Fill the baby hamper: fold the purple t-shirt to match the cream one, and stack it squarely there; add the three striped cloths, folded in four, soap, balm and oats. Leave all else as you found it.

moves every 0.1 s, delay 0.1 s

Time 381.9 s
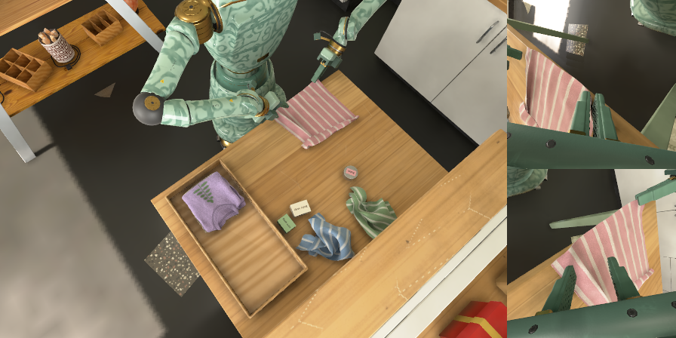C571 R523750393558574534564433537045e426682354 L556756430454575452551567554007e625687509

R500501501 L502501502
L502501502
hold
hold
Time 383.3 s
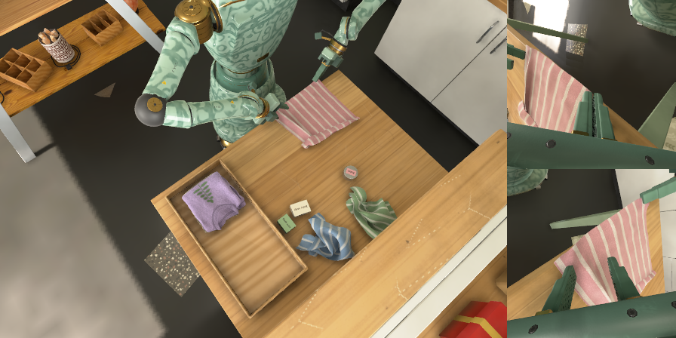C571 R523753393558574534564433537045e427684354 L557756431454575452551567554002e625686510

R500499500
R500500500
hold
hold
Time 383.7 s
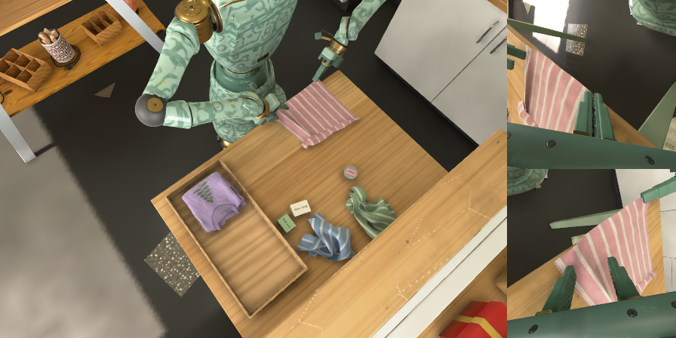C571 R523753393558574534564433537044e427684354 L557756431454575452551567554002e625686510

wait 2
R498500502
R496500503500500501500
R495500505
R495500506
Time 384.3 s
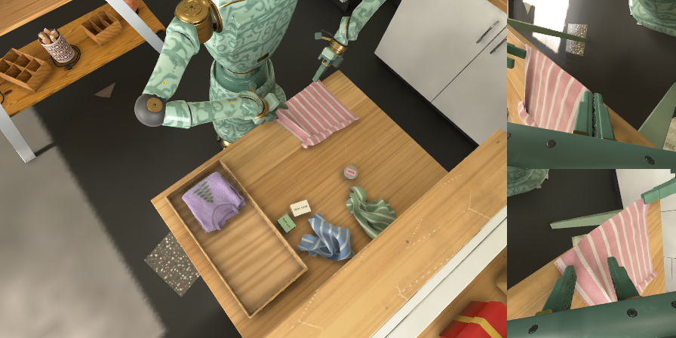C571 R523753393558574534564433537044e427684354 L557756431454575452551567554002e625686510

R495500506
R495499505
R496499504
R497499503
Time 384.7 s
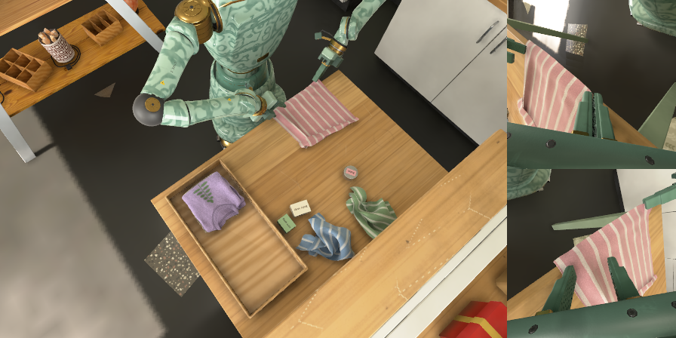C571 R521753395557575534565433537045e425684355 L557756431454575452551567554002e625686510

R498497502
R499495501
R499493500
R498493500499500500504
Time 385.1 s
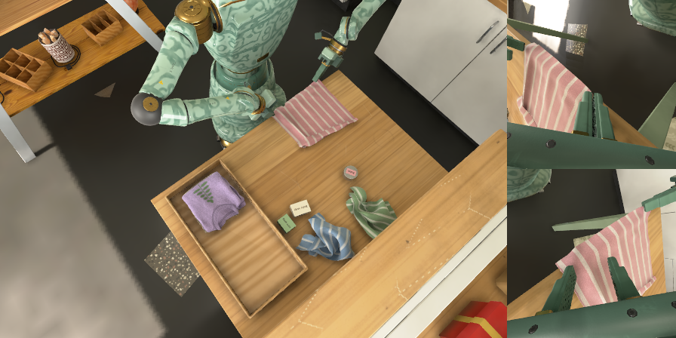C571 R520752396557575534565433537045e424684355 L557756431454575452551567554002e625686510

R495495499
R491496498500500500504
R487498496
R484498495500500500503
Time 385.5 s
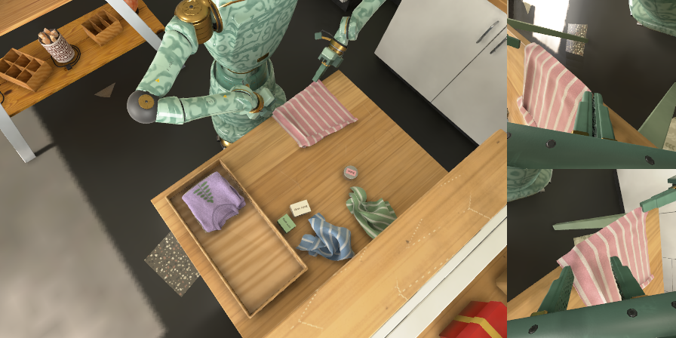C571 R518750395557575533565434537052e421683356 L557756431454575452551567554002e625686510

R484498496
R487499497
R493500499
hold
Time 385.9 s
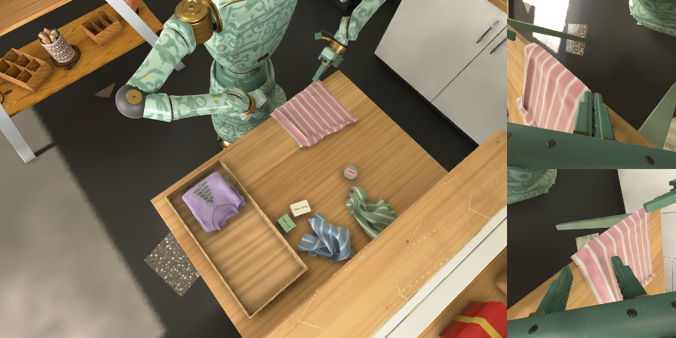C571 R511749393557575533565434537055e413682360 L557756431454575452551567554002e625686510

hold
R499503502500499499505
R499507505501499499513
R501512505
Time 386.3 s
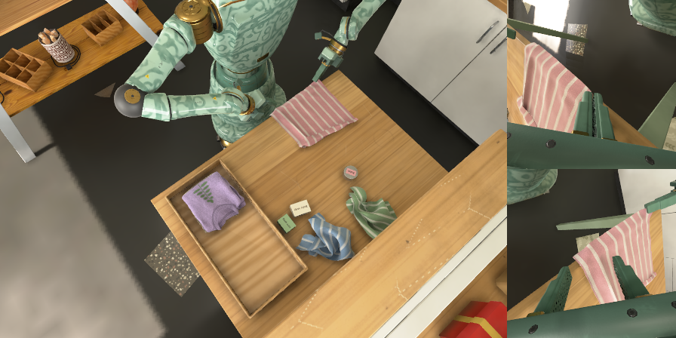C571 R510750394558574534564433538068e413683361 L557756431454575452551567554002e625686510

R504516505500500500507
R506517505
R508516506500500500503
R512512509
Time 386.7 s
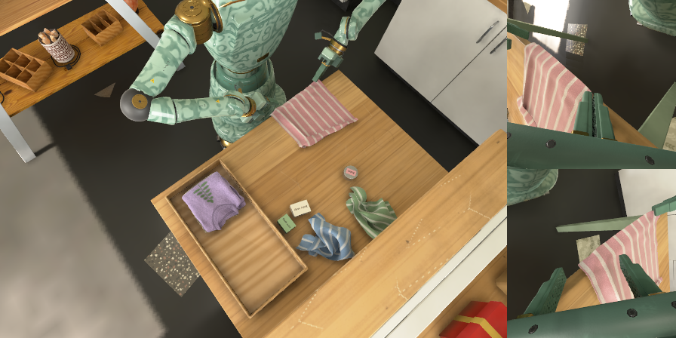C571 R512756396558574534564433538075e417686359 L557756431454575452551567554002e625686510

R515508512e522510492
R514505511e520508493
R511502509499501500488e515506495
R505499505e506503498
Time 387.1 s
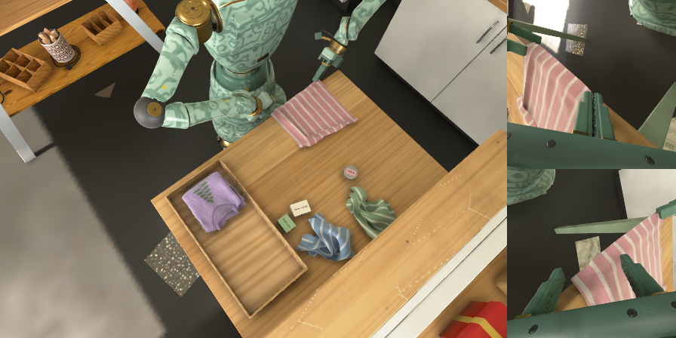C571 R518761401557574534564433538077e427690355 L557756431454575452551567554002e625687510

R499497502500500500476
R494495500
R493494500500500500488
R493494500
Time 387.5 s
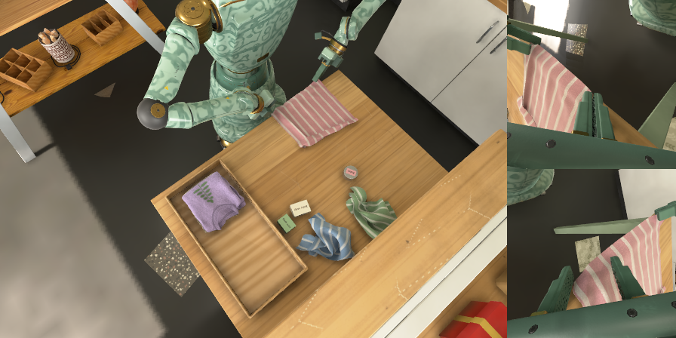C571 R518760401558574534564433537052e426690355 L557756431454575452551567554002e625686510

R494494500500500500487
R495495499
R496496498500500499492
R497496498
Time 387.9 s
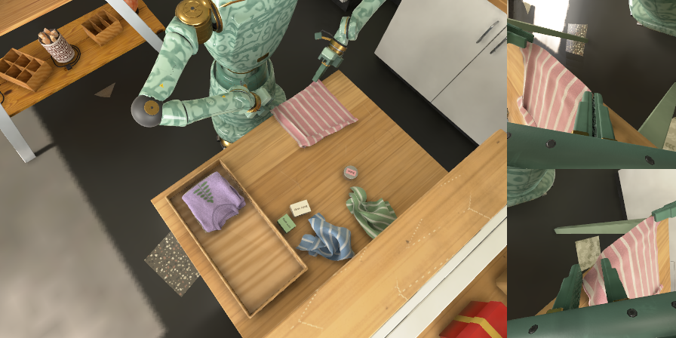C571 R516757401558575534564433538027e422688356 L557756431454575452551567554002e625686510

R498497498500500500492
R498498498
R499499497500500500496
R499500497
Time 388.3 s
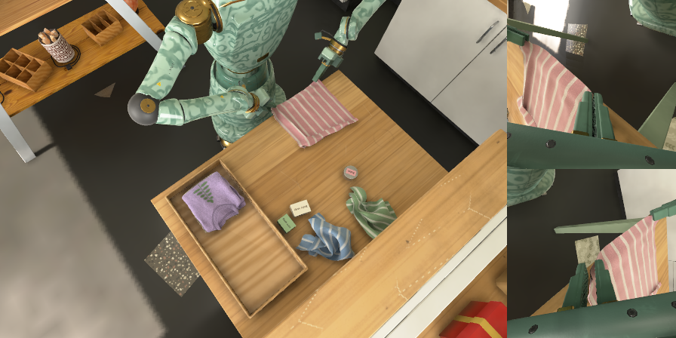C571 R515756400558574534564433537012e421687357 L557756431454575452551567554002e625686510

R498501497500500500495
R498501497
R499501498
hold
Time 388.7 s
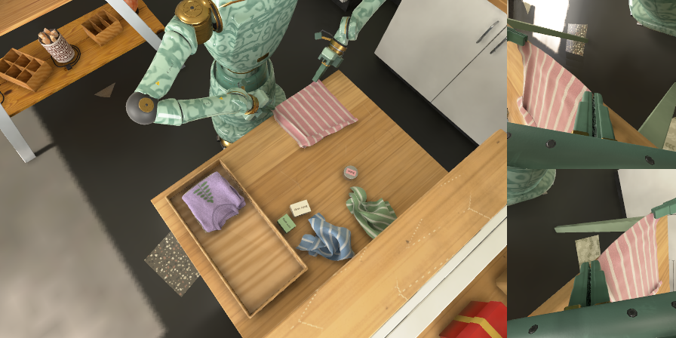C571 R514757399558574534564433537002e420686357 L557756431454575452551567554002e625686510

hold
hold
R500494500504500501500 L500494501502500504500
R500488500508500502500 L500487500503500507500
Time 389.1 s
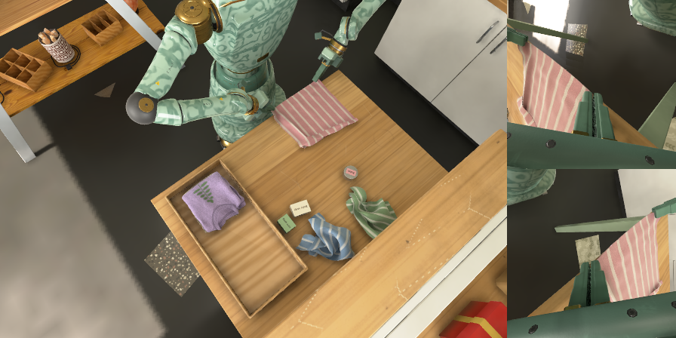C571 R514757398558574534564433537002e420686357 L557756431453574452551567554002e625686510

R500483499510500502500 L500483500503500509500
R500482499510500502500 L500482500504500509500
R500483499511501503500 L501483499505498510500
R501484499513502504500 L501485499506497512500
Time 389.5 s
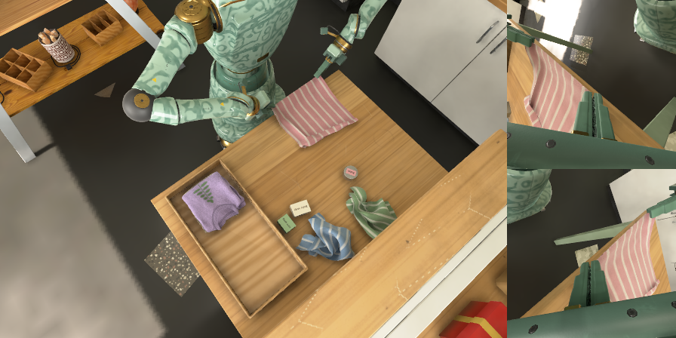C571 R514750398556570544567430527002e419683358 L557749431444570456542570558002e625682511

R501485499514503504500 L501485499507497513500
R501485499515503504500 L501485498507497513500
R502486498515503503500 L501486498507497513500
R502486497514503503500 L502486497507497513500
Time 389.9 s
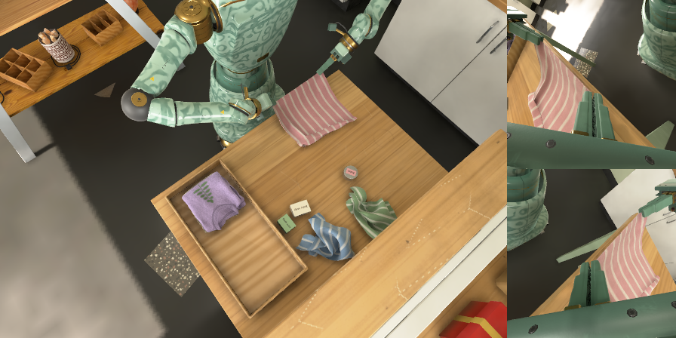C571 R515743397554563556572431509002e418683358 L558743430433563460526569567002e624682513

R502486497514503504500 L502486497507498513500
R502485498514503504500 L502486497507498513500
R502485499514502503500 L501486498507497513500
R502485499514502503500 L501485498507497513500
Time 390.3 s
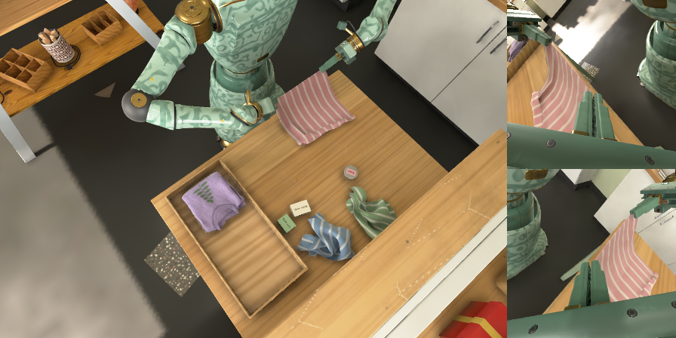C571 R516737396553553566575435492002e418684358 L559737429424553464510565575002e624684514

R501485499514503504500e502498499 L501485499507497513500
R500485500514503504500 L500484500507497513500
R500484500513504504500 L499484500507495512500
R500484501512505504500 L499484500507494511500
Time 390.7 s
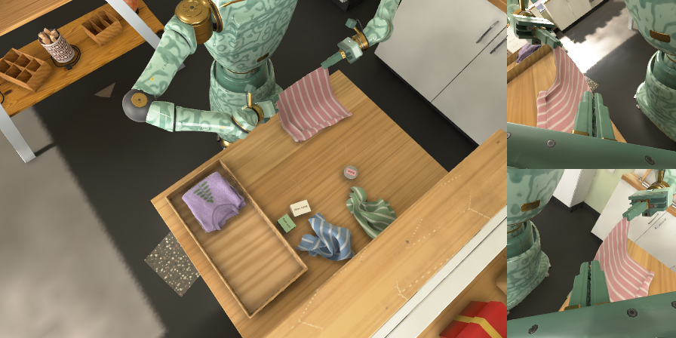C571 R516731395553542573578443476002e418684358 L559730429416542465495557582002e624685515

R499484500512506505500 L499484501507494510500
R499484501512507505500 L499484501507494510500
R499484501511507504500 L499484501507494510500e499496507
R499483501511506504500 L500484501507494510500
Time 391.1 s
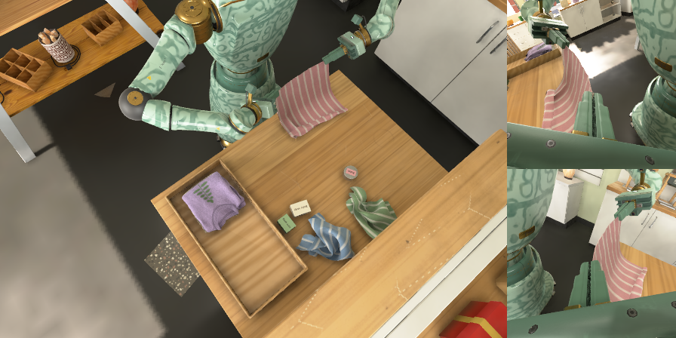C571 R516724395558533574579454459002e416684359 L559723429414533461479546586002e624685518

R499483501511506505500 L499483501507494510500
R499483502512506505500 L499483501507494510500
R499482502512506504500 L499482501507493510500
R499481502511506504500 L499481501507493510500
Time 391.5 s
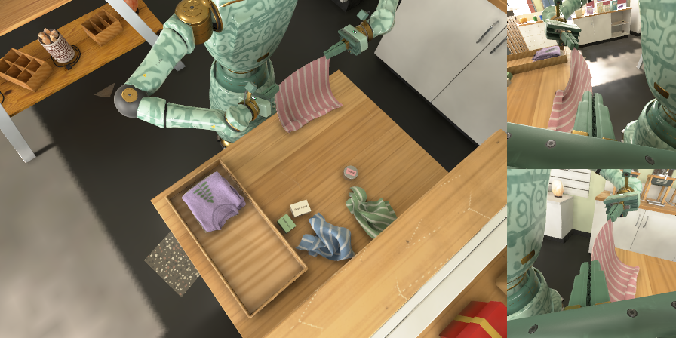C571 R516717396563525574577468445002e412683361 L559716429413525457465533588002e623684521

R499480502511506504500 L498479502506494510500
R498478502511506504500 L498478502506494510500
R498475503510507504500 L498475503506493508500
R497471504508507504500 L497471504506493507500
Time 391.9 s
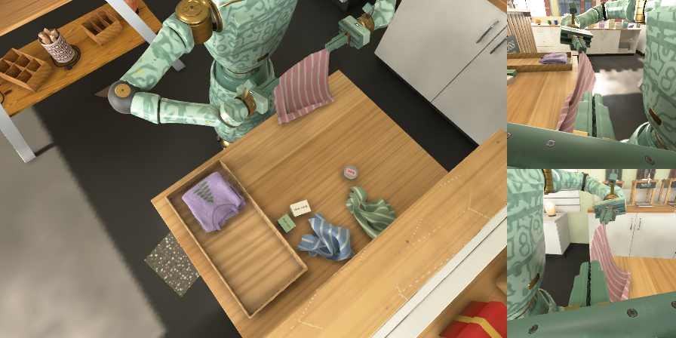C571 R515707397569517570572484433002e407682364 L558706430415517450452517586002e621682527

R495467506507507504500 L496467505506492506500
R495466507507508505500 L495466505506492506500
R496470506507508504500 L496470505505492506500
R497477504507507503500 L497476504505493506500
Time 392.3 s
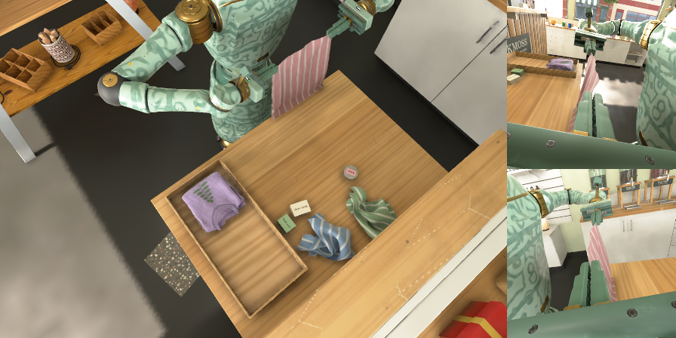C571 R514694399575516565566494425002e401680368 L557694432420515443443506582002e619680533

R498487502505504502500 L498486503503496504500
hold
hold
hold
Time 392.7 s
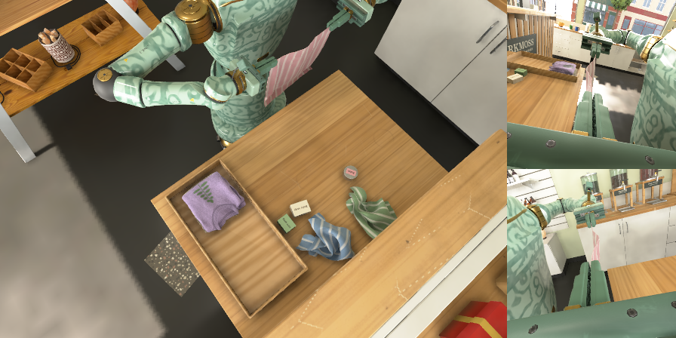C571 R513690399578514562562500422002e398679371 L556689433422514439438500579002e617679537

hold
hold
hold
hold
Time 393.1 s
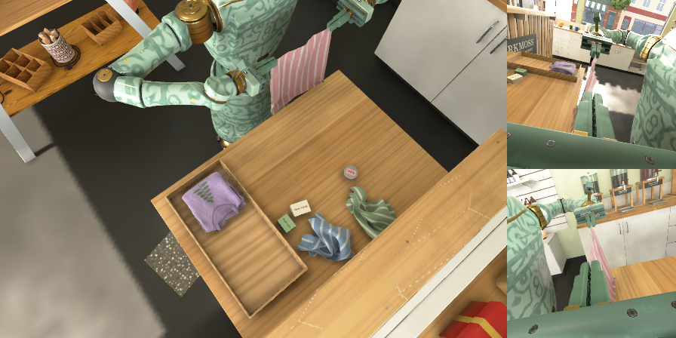C571 R513690399578514562562500422002e398679371 L556689433422514439438500579002e618679537

hold
hold
hold
hold
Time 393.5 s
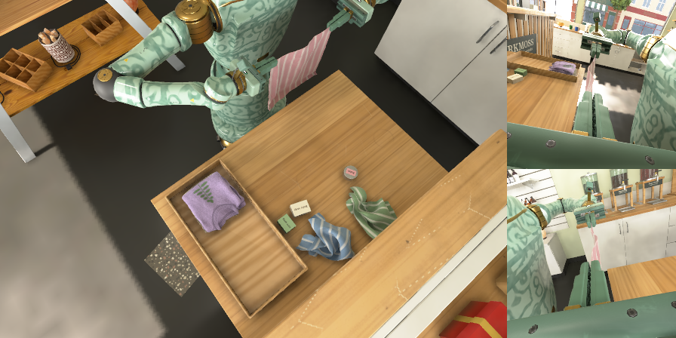C571 R513690399578514562562500422002e398679371 L556689433422514439439500579002e618679537

hold
hold
hold
hold
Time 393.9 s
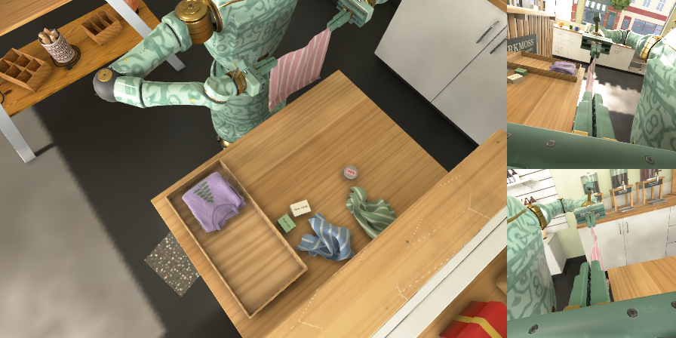C571 R513690399578514562562500422002e398679371 L556689433422514439439500579002e618679537

hold
hold
hold
hold
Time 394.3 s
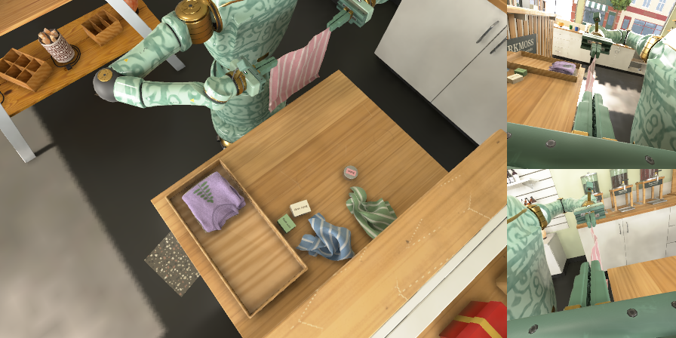C571 R513690399578514562562500422002e398679371 L556689433422514439439500579002e618679537

hold
hold
hold
hold
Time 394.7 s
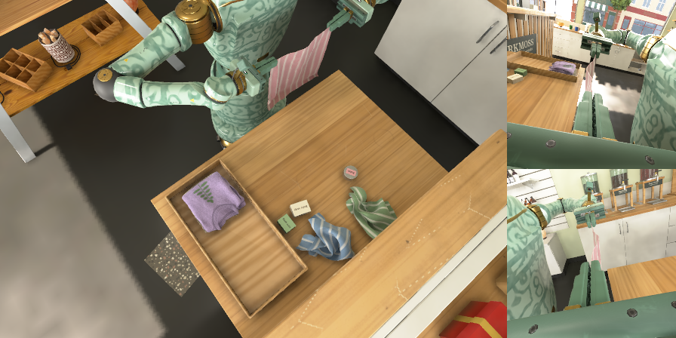C571 R513690399578514562562500422002e398679371 L556689433422514439439500579002e618679537

hold
hold
hold
hold
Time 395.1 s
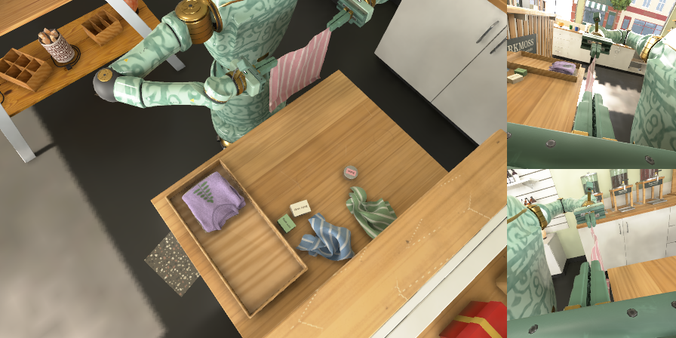C571 R513690399578514562562500422002e398679371 L556689433422514439439500579002e618679537

hold
hold
hold
hold
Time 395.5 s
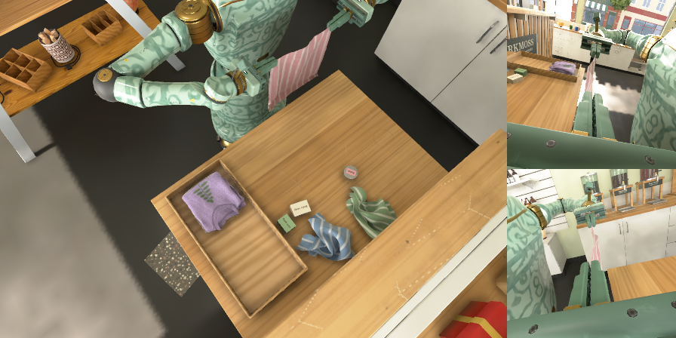C571 R513690399578514562562500422002e398679371 L556689433422514439439500579002e618679537

hold
hold
hold
hold
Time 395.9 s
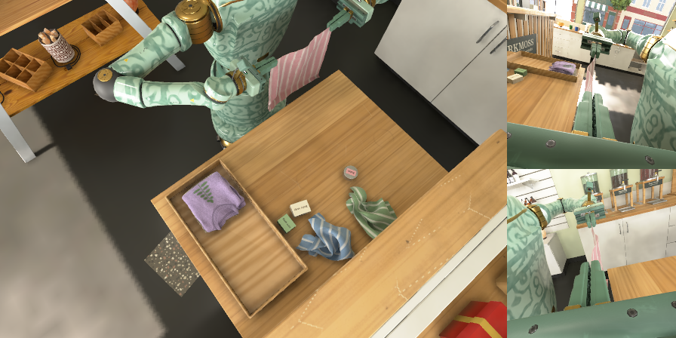C571 R513690399578514562562500422002e398679371 L556689433422514439439500579002e618679537

hold
hold
hold
hold
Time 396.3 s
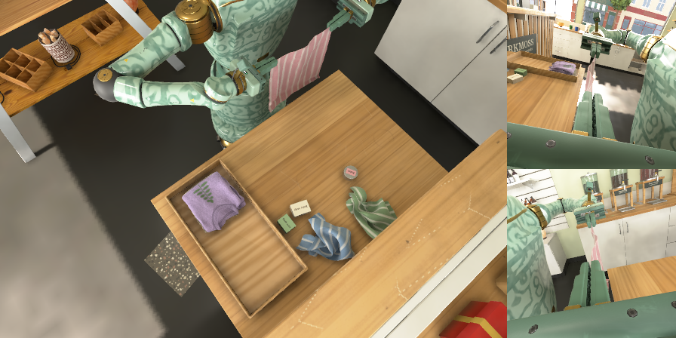C571 R513690399578514562562500422002e398679371 L556689433422514439439500579002e618679537

hold
Le499505499
hold
L500500500e500507501
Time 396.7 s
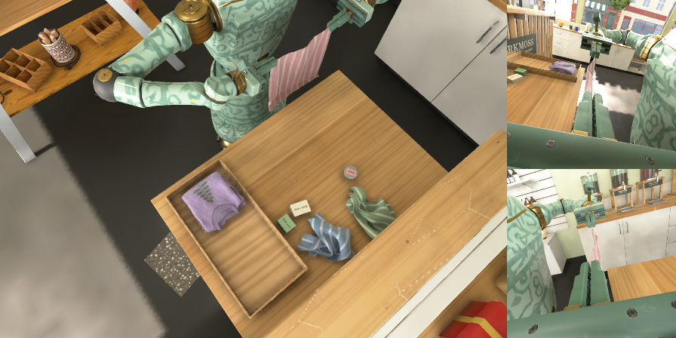C571 R513690399578514562562500422002e398679371 L556689433422514439439500579002e618680537

Le500509500
hold
Le499508499
Le499510500
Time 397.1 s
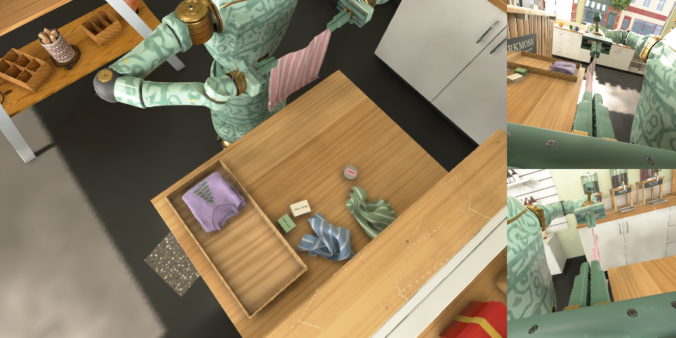C571 R513690399578514562562500422002e398680371 L556689433422513439438500579002e618682537

Le499510500
L499500500e500509500
Le499512498
Le499513498
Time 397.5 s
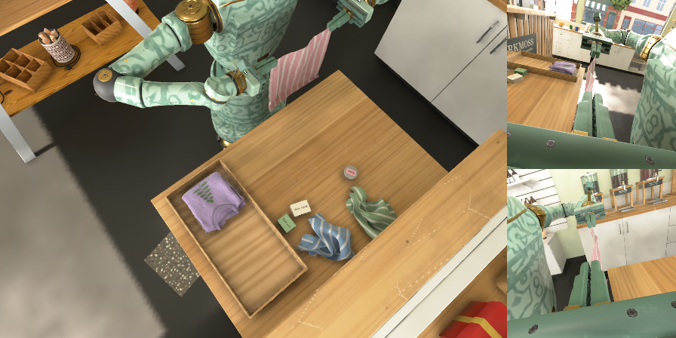C571 R513690399578514562562500422002e398679371 L556689433422513439438500579002e617687537

L500500501501500499500e499512499
Le498516497
R499503501 L499503500500500500500e497518497
R498512502 L499511502e496513502
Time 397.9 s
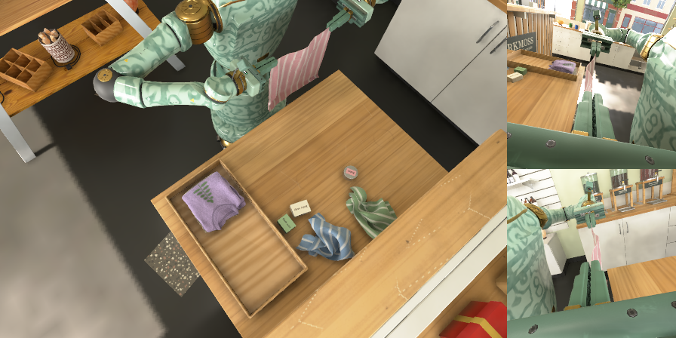C571 R513690399578514562562500422002e398679371 L556689433422514439438500579002e617693536

R497521502 L498520503e496506506
R497527503 L498528504
R497531503500501501500 L498531504
R497533502 L499533503
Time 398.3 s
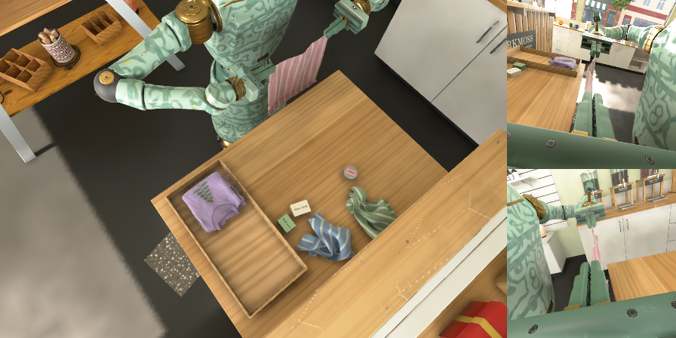C571 R512700400578513562562500422002e398681372 L556699434422513439438500578002e615697538

R498533501501501502500 L499533502502499500500
R500533500504503505500 L500533501506497503500
R500534499507506507500 L500534501509494505500
R500534499507507507500 L500535501509494505500
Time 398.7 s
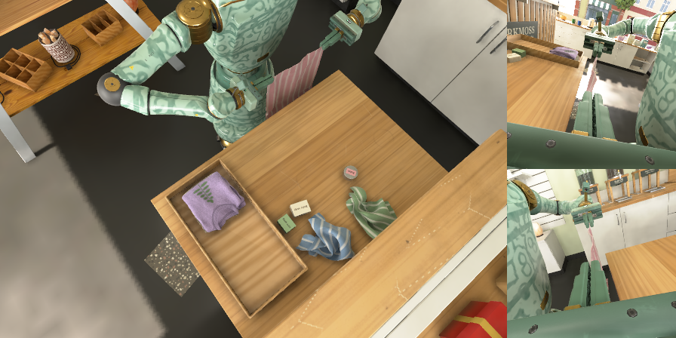C571 R512716401580515559558509419002e399684371 L556715434424514436435492575002e612701540

R500532499507506507500e506504495 L501532500509494505500
R501528499508506508500 L501528499510494506500
R501522498508507509500 L501522500510493505500
R501518498507507510500 L501517500511492504500
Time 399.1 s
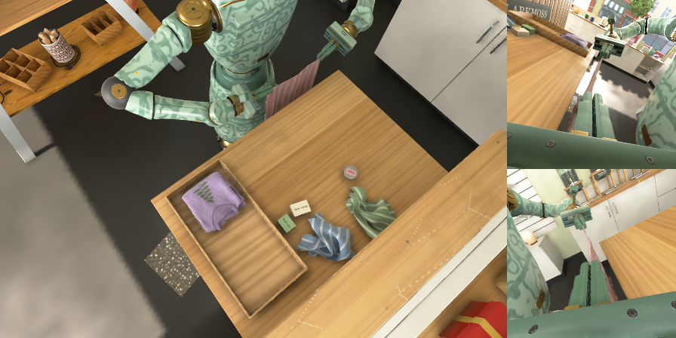C571 R512728400583517553548524416002e401686369 L556728434429517432430476567002e611704541

R501514498506508511500 L502514498512492504500
R503512497506508512500 L503512497513492503500
R504511495506508512500 L504511496513492503500
R504510495506508511500 L505510495513492503500
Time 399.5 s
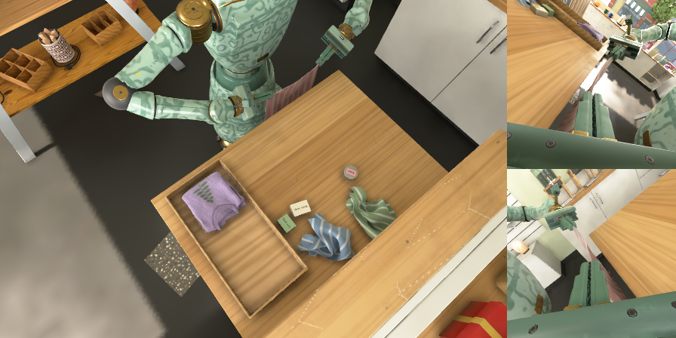C571 R513734398585527545533539414002e402686368 L557733432436527428424461552002e612702540

R504510494507508511500 L505510494513492504500
R505509494507508512500 L506508494513491503500
R506508493506508512500 L506507494513491503500
R506507493506508512500 L506507494513492504500
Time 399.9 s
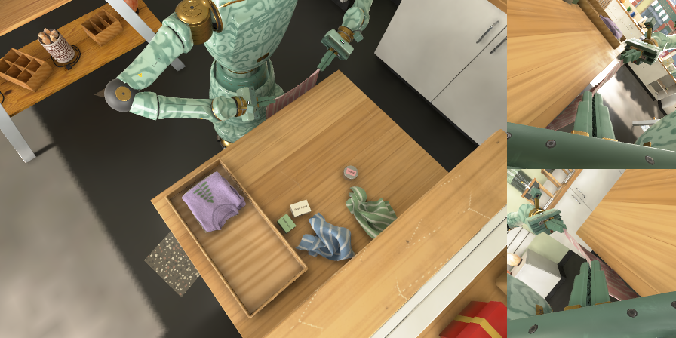C571 R515738396585536539518550415002e404685367 L559737430443536427421450537002e614701537

R506507493506508512500 L506507493513492504500
R506507492506508512500 L507506492513492503500
R506506492506507511500 L507505492512493503500
R505505493505505509500 L507505493510495503500e504502489
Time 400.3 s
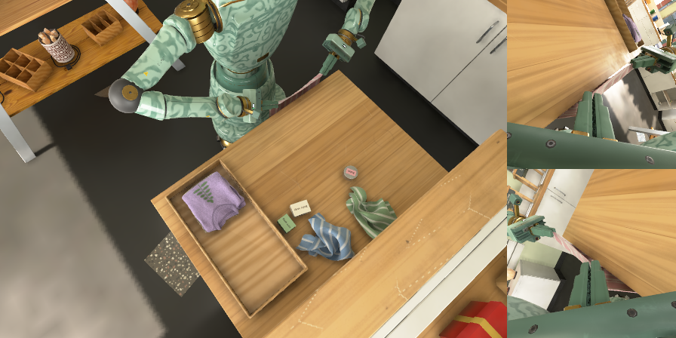C571 R518741392581548533497560420002e413676360 L562740426449548429422440516002e616702532

R505504494505503508500 L506503494509497502500
R506504493505502509500 L506503493510497502500
R507504491505502511500e518489493 L507504491511497502500
R509504489505502512500e520491493 L509505489512497503500
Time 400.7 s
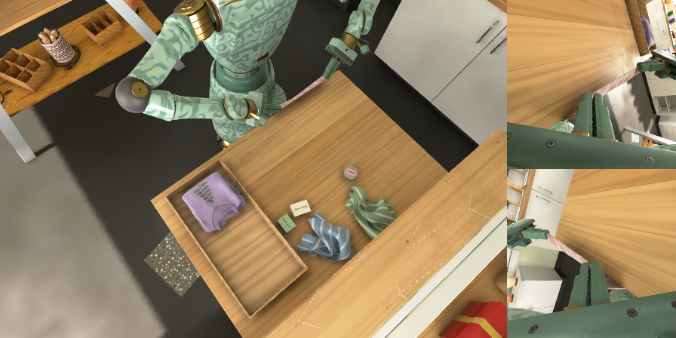C571 R520742390577555534488564424002e419671358 L564741423450555433423436505002e617703528

R511505483506504514500e522487492 L511505486513497503500
R513503481507504515500e527486493 L513503484513498503500
R513503483507503513500 L513503484513497503500
R513502483506503512500 L514502484513497503500
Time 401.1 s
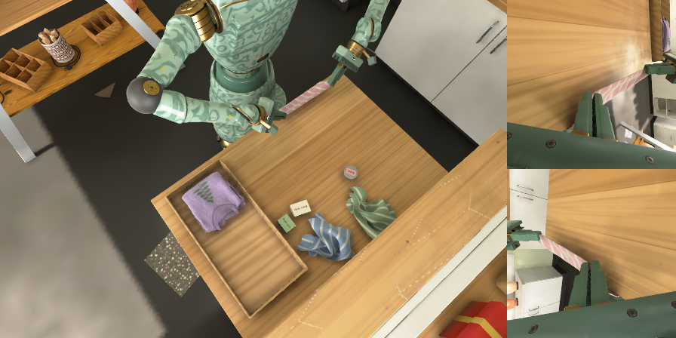C571 R525744383567565536472567431002e428667355 L569744417449564443427433490002e619706519

R513504481505503512500e521500495 L515504483513497503500
R516503478505502510500e517509495 L518503480511498502500
R518502475504501506500 L520502476507499501500
R521501471503501503500 L523501471504499501500
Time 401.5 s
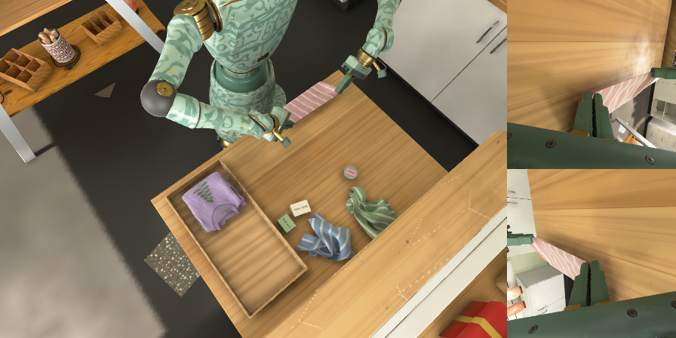C571 R532746375557571540460567438002e437667353 L576745409448571453430433476002e620706507

R526501465502501502500 L527501467503499502500
R529501461502500502500 L531502463503499501500
R530502459502500501500 L533502461502500501500
R530501460502501501500 L533501462502500501500
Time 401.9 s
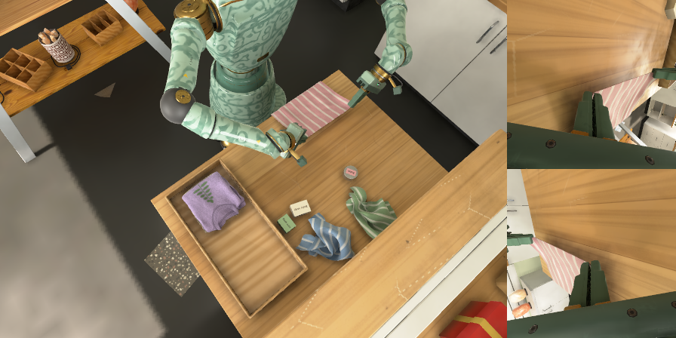C571 R544747360555572543457568441002e448673351 L587746394445571457433431472002e619707493

R528501463501501502500 L530501464502499501500
R524501467501500502500 L527501469502499500500
R519501472501500502500 L522501475502499500500
R512500481501500501500 L516500483502499500500
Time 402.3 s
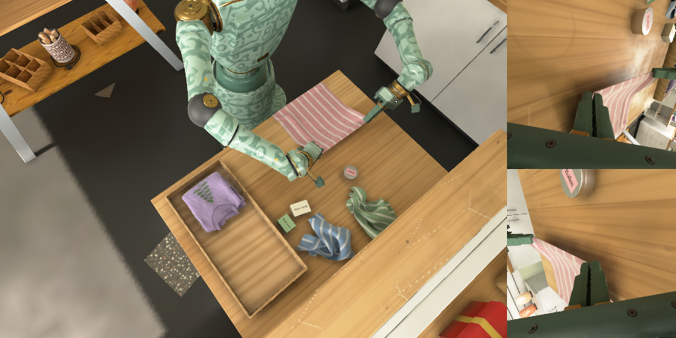C571 R555747346553571546455569444002e464679351 L599746379443571459435430470002e615704475

R505500491
L503500499
hold
hold
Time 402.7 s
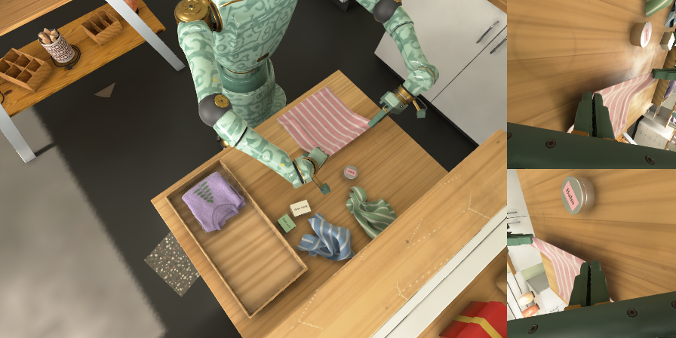C571 R558748342553571546455570444002e471682353 L601746376442571460435430469002e613702468

hold
R498498499496499495500 L500498502495501498500
R497496500494498490500 L500497503489502496500
R497495502493498488500 L499496504487502496500
R496494503493498488500 L498495504486502496500
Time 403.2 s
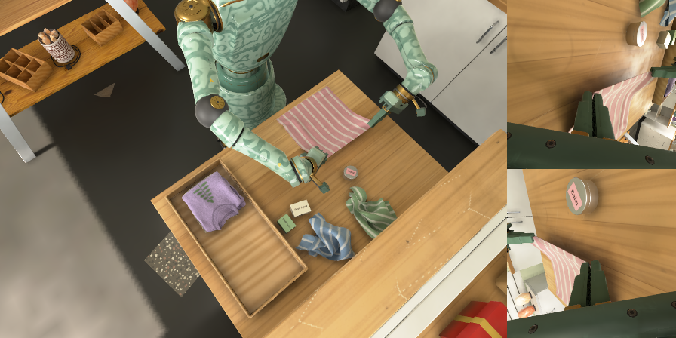C571 R557747343558569544462570440002e465683352 L601746376444569454433430477002e614705473

R496494503492498488500e478500496 L497495504486503496500
R495493503492497488500 L497494505486503496500
R495493503493497488500 L497494505486502496500
R495493504493497487500 L496493506487502496500
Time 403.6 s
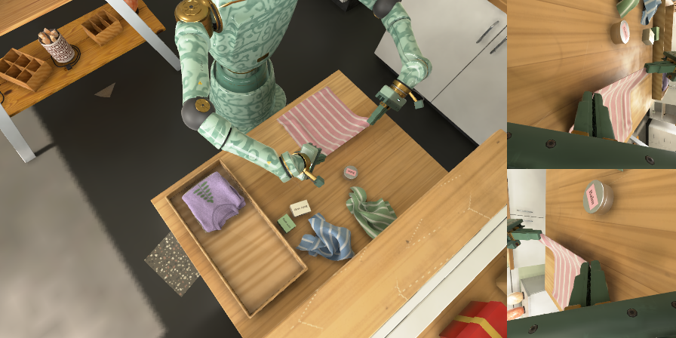C571 R557745344567563539474569433002e458683351 L600744377446563444429431492002e616708479

R495492505493498487500 L496493506487503496500
R494492505493498488500 L496493506487503496500
R494493505492497488500 L496493506486503496500
R495493505493497488500 L495493506486503497500
